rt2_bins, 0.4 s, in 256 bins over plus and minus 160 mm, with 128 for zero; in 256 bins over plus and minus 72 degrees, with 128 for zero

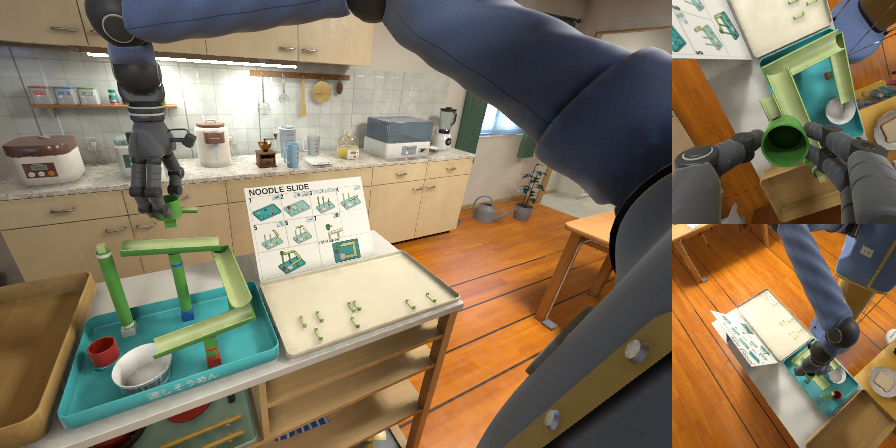R 877 -18 319, 0 -1 -100, -68 73 -1, 47, tips 0 -35 176, 15 34 178, -15 34 178. Base. Camera 173 191 595, 60 -67 -44, -73 -69 5

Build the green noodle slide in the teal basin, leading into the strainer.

0 169 195 138 128 129 126 201 128 128 128 128 128 128 128 128 128 128 128 128
